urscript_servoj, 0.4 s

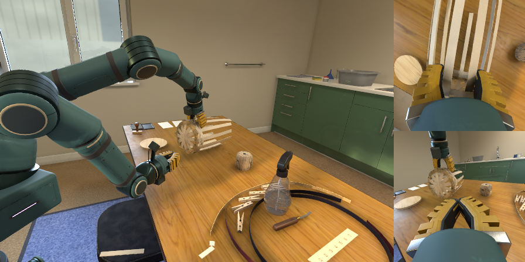R joints -47 90 6 80 146 59 -6, 382 476 880, 16 99 1, 98 -16 7, 0. L joints 23 57 -75 74 54 48 154, 353 772 922, -1 33 -94, 90 -40 -15, 54. Torso joints 94. Camera 719 -152 1244, -35 87 -35, 93 38 2
servoj([-0.8154, 1.5656, 0.1031, 1.3937, 2.5436, 1.0283, -0.1125]) # right
rq_move(255) # right
servoj([0.3972, 0.9871, -1.3091, 1.2882, 0.9382, 0.8313, 2.6854]) # left
rq_move(98) # left
set_torso([0.094])

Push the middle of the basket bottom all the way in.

servoj([-0.8216, 1.5788, 0.1081, 1.3573, 2.5431, 1.0064, -0.1035]) # right
servoj([0.2991, 0.7869, -1.2097, 1.5609, 1.0916, 0.7199, 2.5635]) # left
rq_move(125) # left
